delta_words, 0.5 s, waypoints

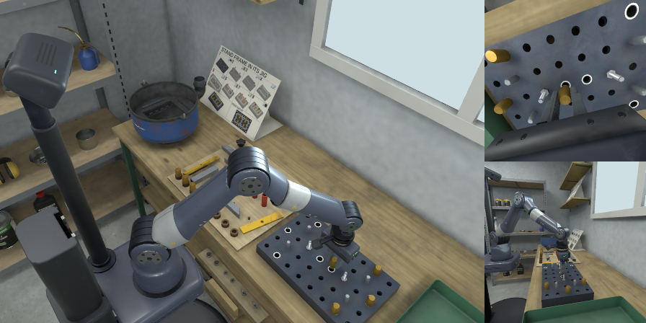R 295 1077 690, 0 100 0, -64 0 77, 23. Base. Camera 1169, 0 68 73, 100 -1 0

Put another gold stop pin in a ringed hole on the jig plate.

R left 1 down 10 away 1 tipaway 0 close 23 B500500500
